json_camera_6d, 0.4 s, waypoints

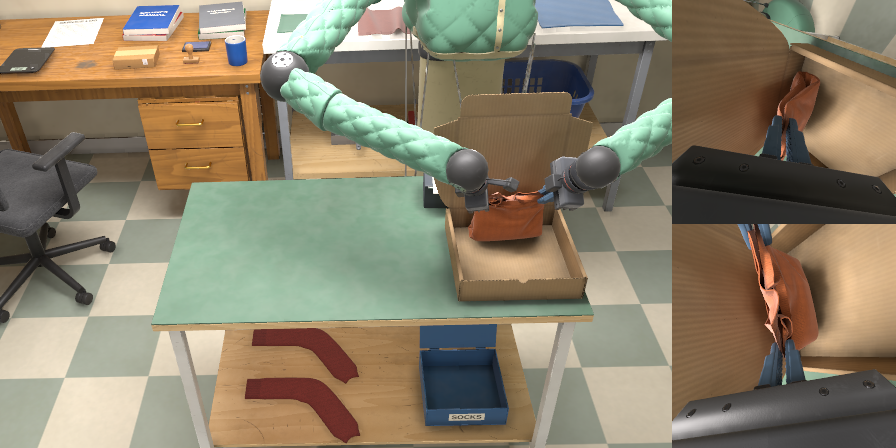R 347 -61 1676, 34 25 91, 2 96 -27, 7. L 490 -65 1671, -28 26 93, 2 96 -26, 8. Base. Camera 1165, -4 -78 -62
{"right": {"position": [0.347, -0.061, 1.676], "rotation": [0.940, -0.110, -0.324, 0.018, 0.962, -0.274], "gripper": 0.007}, "left": {"position": [0.490, -0.065, 1.671], "rotation": [0.961, 0.053, 0.272, 0.021, 0.964, -0.263], "gripper": 0.008}, "base": [0.000, 0.000, 0.000]}

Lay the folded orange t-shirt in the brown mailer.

{"right": {"position": [0.349, 0.039, 1.664], "rotation": [0.939, -0.178, -0.296, 0.012, 0.874, -0.486], "gripper": 0.000}, "left": {"position": [0.493, 0.034, 1.659], "rotation": [0.962, 0.119, 0.247, 0.016, 0.875, -0.484], "gripper": 0.005}, "base": [0.000, 0.000, 0.000]}
